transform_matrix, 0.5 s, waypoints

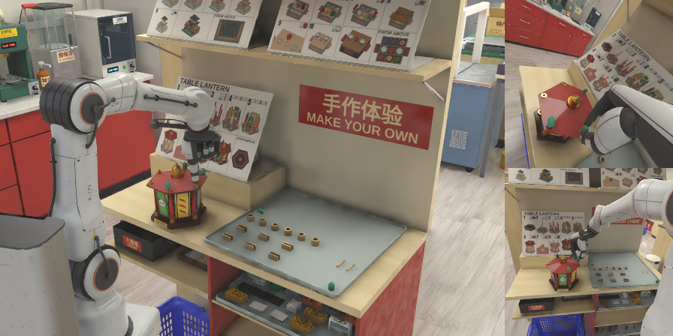R 593 -70 173, 0 -1 -100, 97 25 0, 1, tips 21 51 176, 23 83 177, 10 64 89, -15 61 79, -31 59 72. Base. Camera -814 -572 831, 90 21 -39, 22 -97 0
matrix: -0.251 0.968 0.000 0.593 0.968 0.251 -0.006 -0.070 -0.006 -0.002 -1.000 0.173; gripper: 0.001; thumb: 0.021 0.051 0.176; index: 0.023 0.083 0.177; middle: 0.010 0.064 0.089; ring: -0.015 0.061 0.079; little: -0.031 0.059 0.072
base: 0.000 0.000 0.000

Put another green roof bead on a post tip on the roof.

matrix: -0.251 0.968 0.000 0.594 0.968 0.251 -0.006 -0.072 -0.006 -0.002 -1.000 0.167; gripper: 0.000; thumb: 0.023 0.062 0.173; index: 0.024 0.074 0.174; middle: 0.009 0.064 0.090; little: -0.030 0.059 0.073
